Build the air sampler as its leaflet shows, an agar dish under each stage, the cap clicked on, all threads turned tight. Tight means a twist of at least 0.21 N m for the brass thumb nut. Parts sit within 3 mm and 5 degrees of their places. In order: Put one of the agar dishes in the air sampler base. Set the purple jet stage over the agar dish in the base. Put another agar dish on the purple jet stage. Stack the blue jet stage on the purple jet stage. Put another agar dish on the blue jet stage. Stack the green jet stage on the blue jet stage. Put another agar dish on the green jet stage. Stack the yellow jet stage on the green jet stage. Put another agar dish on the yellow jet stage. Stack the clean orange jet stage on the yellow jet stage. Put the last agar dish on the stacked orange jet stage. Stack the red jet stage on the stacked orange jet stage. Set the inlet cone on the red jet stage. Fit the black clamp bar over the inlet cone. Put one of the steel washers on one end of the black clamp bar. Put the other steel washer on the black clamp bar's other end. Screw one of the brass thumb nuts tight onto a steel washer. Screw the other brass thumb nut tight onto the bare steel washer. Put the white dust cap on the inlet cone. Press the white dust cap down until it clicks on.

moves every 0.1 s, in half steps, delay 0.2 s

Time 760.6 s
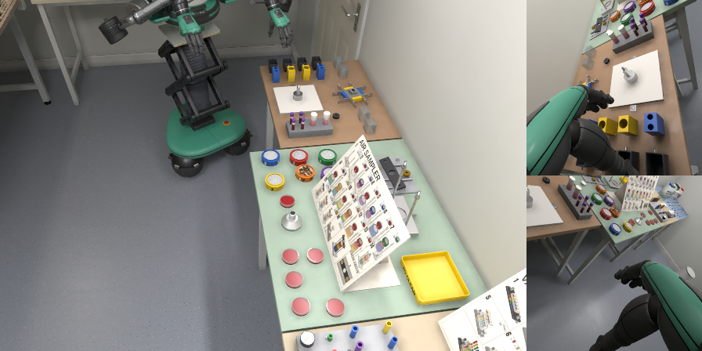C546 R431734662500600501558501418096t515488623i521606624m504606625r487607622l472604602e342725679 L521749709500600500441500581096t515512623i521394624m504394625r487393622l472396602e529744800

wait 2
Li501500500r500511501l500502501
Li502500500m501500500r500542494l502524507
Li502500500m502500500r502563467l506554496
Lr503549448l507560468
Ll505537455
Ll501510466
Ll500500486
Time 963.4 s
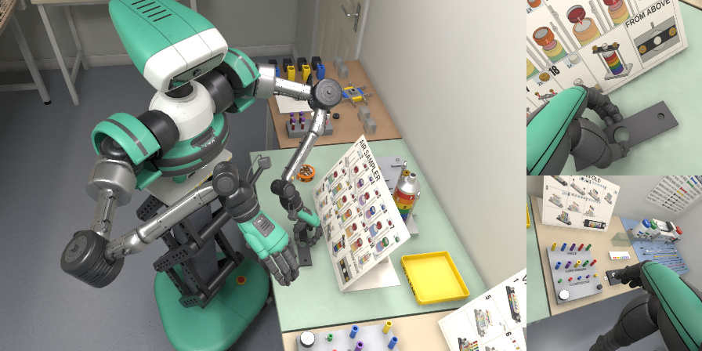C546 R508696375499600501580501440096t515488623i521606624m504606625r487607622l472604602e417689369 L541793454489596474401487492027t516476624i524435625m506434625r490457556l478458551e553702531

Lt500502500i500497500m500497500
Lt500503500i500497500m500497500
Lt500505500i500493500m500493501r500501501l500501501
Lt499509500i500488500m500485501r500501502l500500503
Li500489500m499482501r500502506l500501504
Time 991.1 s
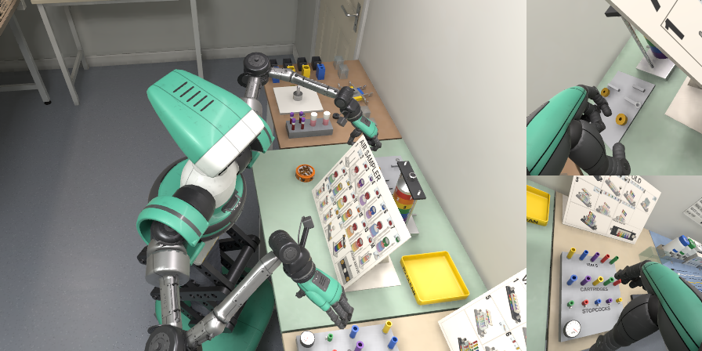C546 R543736369499600500592501460096t515488623i521606624m504606625r487607622l472604602e457731340 L597766542500600500405500531027t516482607i517424608m507456574r490460566l479461560e498711584

B525483540
B518487529
B509493515
hold
hold
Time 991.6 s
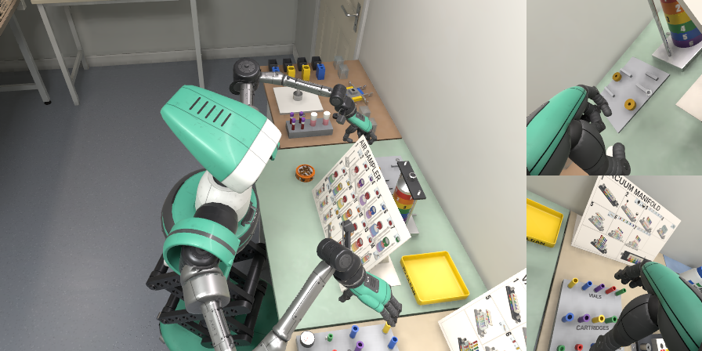C546 R568737370499600500597501475096t515488623i521606624m504606625r487607622l472604602e489731326 L594766549500600500401500516027t516482607i517424608m507456574r490460566l479461560e488711574

hold
hold
hold
L514484500500496500500t500496500i500504500
L531468506500490500500t500495500i500505500
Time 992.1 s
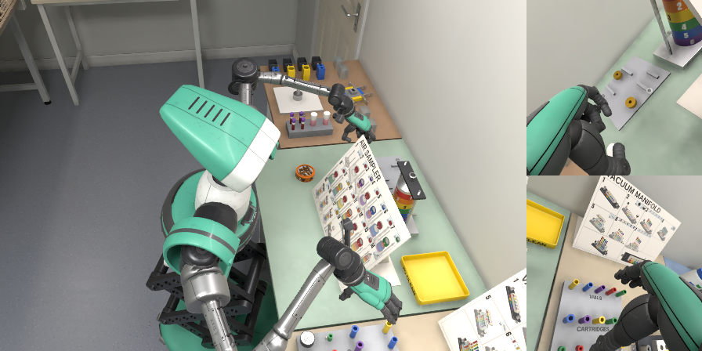C546 R567736371499600500597501475096t515488623i521606624m504606625r487607622l472604602e491731326 L593766549500600500401500516027t516482607i517424608m507456574r490460566l479461560e488711573

L559474514500482500500t501496500i501505500
L585488516500476500500t501498500i501505500
R502500500 L604500518502470500500i500505500
L610510519502468500500t500498500i500503500
L608522521502468498500t500497500
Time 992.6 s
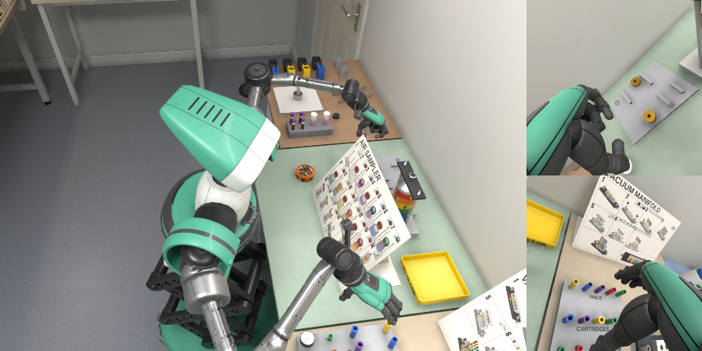C546 R567736370499600500597501475096t515488623i521606624m504606625r487607622l472604602e491731326 L608761552500600499400500501019t517477607i517432608m507456574r490460566l479461560e499715574

L604534519502468498500t500496500
L593552517502470498500t500499499i500502499l500500499
L581570515502476498500t500497498i501505498m500500498r500500498l500499498
L558580510504482497500t500500499i500501500m499500500r501500500l500499500
L537582507504488497500t500497500i500502500m500500499r500500499l501500500
